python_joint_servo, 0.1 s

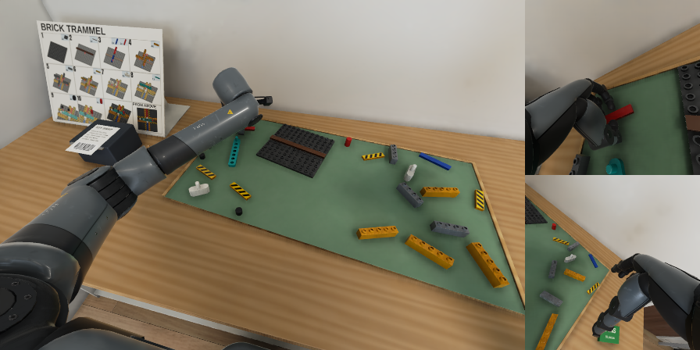R joints -2 87 32 103 -94 83 -169, 482 -402 211, 0 0 -100, 100 0 0, 96, tips 17 -13 122, 29 106 123, 6 107 125, -18 107 121. L joints 49 41 -40 85 29 -81 60, 716 237 8, 0 0 -100, -93 -35 -1, 9, tips 18 -28 108, 26 -64 109, 6 -44 75, -13 -40 66. Torso joints 502. Base. Camera 127 19 456, 66 16 -73, 24 -97 0
right.servo_j([-0.041, 1.516, 0.550, 1.795, -1.635, 1.447, -2.955])
right.gripper.move(0.096)
right.move_thumb(0.017, -0.013, 0.122)
right.move_index(0.029, 0.106, 0.123)
right.move_middle(0.006, 0.107, 0.125)
right.move_ring(-0.018, 0.107, 0.121)
left.servo_j([0.847, 0.718, -0.695, 1.479, 0.504, -1.408, 1.044])
left.gripper.move(0.009)
left.move_thumb(0.018, -0.028, 0.108)
left.move_index(0.026, -0.064, 0.109)
left.move_middle(0.006, -0.044, 0.075)
left.move_ring(-0.013, -0.040, 0.066)
torso.move(0.502)
base.move(0.000, 0.000, 0.000)

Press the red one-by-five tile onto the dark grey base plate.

right.servo_j([-0.039, 1.518, 0.550, 1.794, -1.633, 1.449, -2.955])
left.servo_j([0.860, 0.734, -0.712, 1.484, 0.523, -1.406, 1.055])
left.gripper.move(0.002)
left.move_thumb(0.018, -0.033, 0.108)
left.move_index(0.026, -0.060, 0.109)
torso.move(0.501)
